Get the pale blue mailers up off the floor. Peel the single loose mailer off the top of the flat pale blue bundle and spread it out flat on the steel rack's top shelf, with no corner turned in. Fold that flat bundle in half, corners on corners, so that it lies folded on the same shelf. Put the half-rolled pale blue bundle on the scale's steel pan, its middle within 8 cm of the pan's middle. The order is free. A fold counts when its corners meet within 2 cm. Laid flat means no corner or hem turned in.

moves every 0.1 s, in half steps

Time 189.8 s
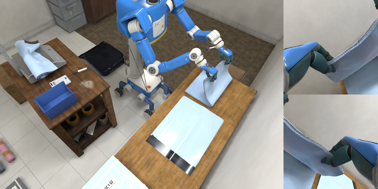C556 R624743444528593476570463440005t526526626i521549625m506542622e526755483 L659743484528593475430537561006t505474625i521457623m507449626e616749582

hold
R497494503
hold
hold
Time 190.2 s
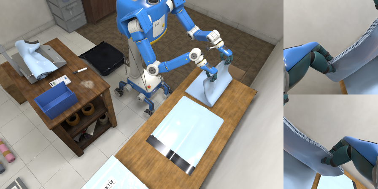C556 R624743444528593476570463440005t526526626i521549625m506542622e526755483 L659743484528593475430537561006t505474625i521457623m507449626e616749582

hold
hold
hold
hold
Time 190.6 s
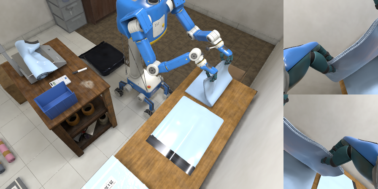C556 R624743444528593476570463440005t526526626i521549625m506542622e526755483 L659743484528593475430537561006t505474625i521457623m507449626e616749582

hold
hold
hold
hold
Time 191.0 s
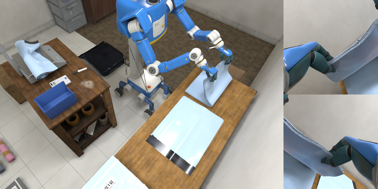C556 R624743444528593476570463440005t526526626i521549625m506542622e526755483 L659743484528593475430537561006t505474625i521457623m507449626e616749582

hold
hold
hold
R485508514496500496500 L484508515496500496500
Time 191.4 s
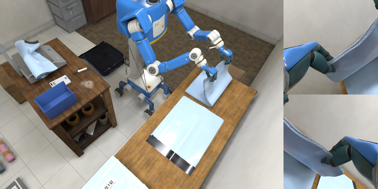C556 R624743444529593475570462440005t526526626i521549625m506542622e526755483 L659743484528593475430538561006t505474625i521457623m507449626e616749582

R472522526492500491500 L472522529492498491500
R463532537489500488500 L462532538489498488500
R460530540489500485500 L459530538488498487500
R462536538488500484500 L459536538488500487500e467544561
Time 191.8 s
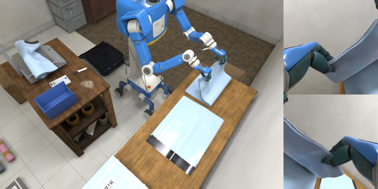C556 R618749450536588469566452443004t526527626i521550625m506543623e516764489 L652750490536588469433548557006t505473625i521456623m507448626e610758591

R463538537486500485500 L462540535489500485500e465542562
R465542536486498485500 L465542536489500485500e460540562
R465544533488498484500t494538485 L465544533486500485500e451538559
R466548529488500484500 L466546531486500485500e447534558
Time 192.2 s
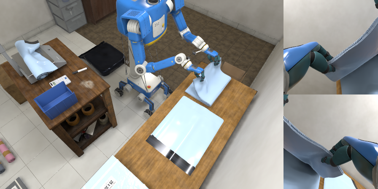C556 R611758456546580461561440448004t526528626i521551626m507544623e502771498 L646759496545580461439559552006t506472625i521455624m508447627e602766604

R471552527486500485500 L468550527486500485500e446530553
R475550523488500487500e442516538 L475546523488500487500e449526545
R478544518489500488500e448508521 L480542519489500488500e455520537
R487526509i497475488e469502507 L487524512493500493500m497516492
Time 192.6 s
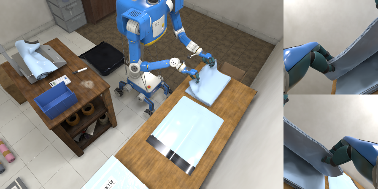C556 R607768460552573455555431453004t526529625i521552626m507545624e490775506 L642768500552573456444569547005t506471625i521454624m508446628e591772613

R494508505m498493496e489500502 L491508505
R499496501499500499500e499500499
R499496501e500500497
hold
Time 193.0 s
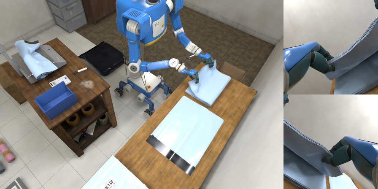C556 R607768460553572455555431453004t526529625i522552626m507545624e489775507 L641769501553572455444569547005t506471625i521454624m509446628e589772614

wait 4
R497494503
hold
hold
hold
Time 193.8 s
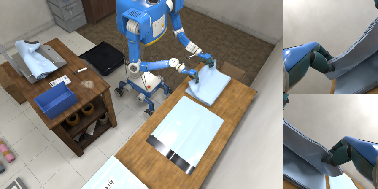C556 R607768461553572455555431453004t526529625i522552626m507545624e489775506 L641769501552572455444569547005t506471625i521454624m509446628e590772614

R509476492504500504500 L507474493504502504500
R520454481510500510500 L519450485510502510500
R532436473514500515500 L529432476514500515500
R535434470516500518500 L534430471516500518500
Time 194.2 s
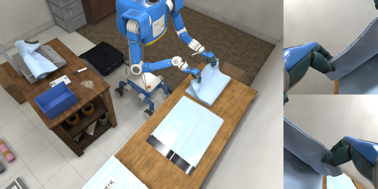C556 R610761457548577459559437450004t526529625i521552626m507545624e496772499 L645762498548578459441563550005t506471625i521455624m509447627e597769608

R538432470516500518500 L535430470516502518500
R539432469515500516500 L538430470514502517500e566448433
R544432468514498515500 L541432467512500516500e560444433
R544438465512498513500 L545438466512500513500
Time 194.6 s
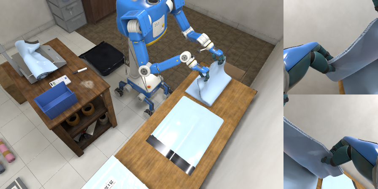C556 R618750451539586467565449444004t526528626i521550626m507544623e512764487 L652750491538586467435551556005t506472625i521456624m509448627e609760595

R545442461511500512500 L548442461511500512500
R548448461510500510500 L550446459510500510500
R551452458507500507500 L552450459507500507500
R552458457504500504500 L554458458505500506500
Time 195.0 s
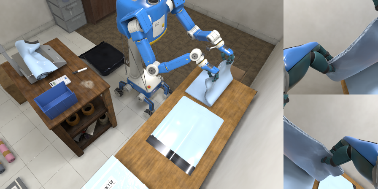C556 R628740442532591473569458441004t526527626i521550625m506543623e527753480 L663740483532591473431542559005t506472625i521456623m509448627e617748582

R555466457503500503500 L555466457
R557470455 L555470454501500501500
R555478454499500499500 L557478455499500499500
R557484452496500496500 L558482454496500496500
